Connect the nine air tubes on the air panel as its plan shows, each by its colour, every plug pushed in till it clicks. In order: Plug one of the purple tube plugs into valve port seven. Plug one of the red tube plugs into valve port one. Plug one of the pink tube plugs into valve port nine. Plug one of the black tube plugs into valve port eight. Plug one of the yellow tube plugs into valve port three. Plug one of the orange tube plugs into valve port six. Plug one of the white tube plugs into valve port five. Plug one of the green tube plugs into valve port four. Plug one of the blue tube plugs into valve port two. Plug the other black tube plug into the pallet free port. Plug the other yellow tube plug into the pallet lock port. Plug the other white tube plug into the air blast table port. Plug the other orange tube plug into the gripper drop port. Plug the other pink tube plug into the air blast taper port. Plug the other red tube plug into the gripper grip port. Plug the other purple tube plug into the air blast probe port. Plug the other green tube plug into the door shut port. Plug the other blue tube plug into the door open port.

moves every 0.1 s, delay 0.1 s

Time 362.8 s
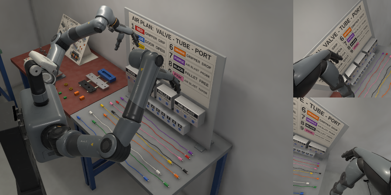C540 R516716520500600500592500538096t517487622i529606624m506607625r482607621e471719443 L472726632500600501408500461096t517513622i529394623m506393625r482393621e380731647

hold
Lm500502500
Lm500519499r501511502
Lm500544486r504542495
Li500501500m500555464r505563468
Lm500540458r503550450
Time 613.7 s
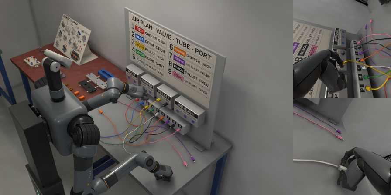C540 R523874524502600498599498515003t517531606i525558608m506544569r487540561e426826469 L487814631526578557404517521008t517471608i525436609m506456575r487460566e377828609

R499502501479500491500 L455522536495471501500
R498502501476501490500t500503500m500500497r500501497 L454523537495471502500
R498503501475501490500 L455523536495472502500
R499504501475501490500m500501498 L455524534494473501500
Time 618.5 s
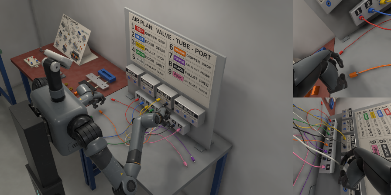C540 R530815582563574524479487597001t516533607i525556609m506545563r486543556e479811469 L418861665497600503447501416008t517471608i525436609m506456575r487460566e341828583

R504490525500475503500
R507500522500481502500
R511511519501488502500
R512518515501494502500
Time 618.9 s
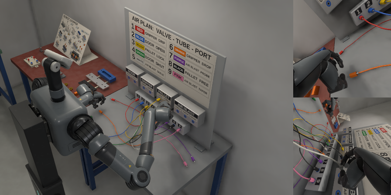C540 R532814591553575540453486587001t516533607i525556609m506545563r486543556e489802472 L418861665497600503447501416008t517471608i525436609m506456575r487460566e341828583

R511520512500498501500
R509518508
R506512505
R504506502
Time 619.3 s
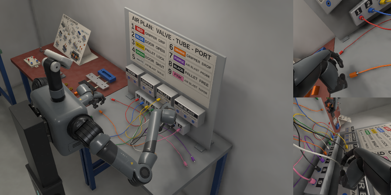C540 R536822596550576542451485586001t516533607i525556609m506545563r486543556e491803477 L418861665497600503447501416008t517471608i525436609m506456575r487460566e341828583

hold
R500501500
hold
hold
hold
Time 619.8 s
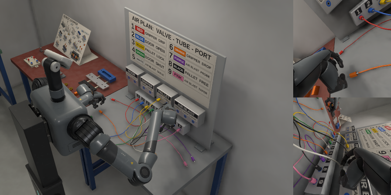C540 R537823596551575542451485586001t516533607i525556609m506545563r486543556e491803478 L418861665497600503447501416008t517471608i525436609m506456575r487460566e341828583

hold
R500500498
hold
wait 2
R503499504499501500500
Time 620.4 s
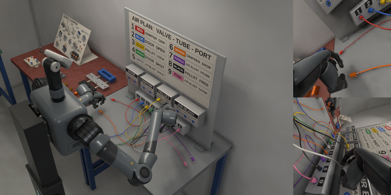C540 R537823596551575542451485586001t516533607i525556609m506545563r486543556e491803477 L418861665497600503447501416008t517471608i525436609m506456575r487460566e341828583

R507499508499502501500
R508499510499502501500
R508499509
R506499506500501499500
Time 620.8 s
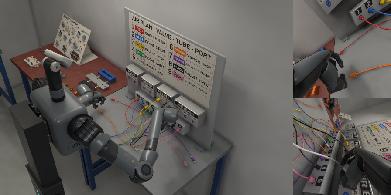C540 R540822600551576540453486587001t516533607i525556609m506545563r486543556e493803482 L418861665497600503447501416008t517471608i525436609m506456575r487460566e341828583

R504499503501500498500
R503497502503499496500
R502496501505498494500
R502497501508497490500
